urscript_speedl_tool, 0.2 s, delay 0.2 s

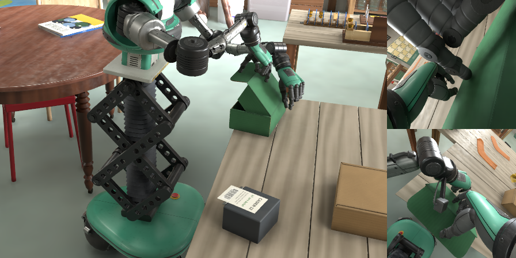R 241 730 1770, -27 94 19, 95 29 -10, 59, tips 15 -4 125, 15 97 126, 6 43 74, -10 40 66, -21 39 60. L 374 835 1738, 8 98 -18, -40 20 89, 3, tips 15 -34 125, 16 -60 126, 6 -43 74, -10 -40 66, -21 -39 59. Base. Camera 1710, 1 48 88, 100 -3 0

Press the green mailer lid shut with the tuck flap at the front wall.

speedl(in_tool([-0.008, 0.020, 0.034, -0.35, -0.04, -0.04]), a=5) # right
rq_move(100) # right
set_thumb([0.000, 0.000, 0.000]) # right
set_index([0.000, 0.000, 0.000]) # right
set_middle([0.000, 0.000, 0.000]) # right
set_ring([0.000, 0.000, 0.000]) # right
set_little([0.000, 0.000, 0.000]) # right
speedl(in_tool([0.000, 0.000, 0.000, 0.00, 0.00, 0.00]), a=5) # left
rq_move(248) # left
set_thumb([0.000, 0.000, 0.000]) # left
set_index([0.000, 0.000, 0.000]) # left
set_middle([0.000, 0.000, 0.000]) # left
set_ring([0.000, 0.000, 0.000]) # left
set_little([0.000, 0.000, 0.000]) # left
set_base([0.000, 0.000, 0.00])
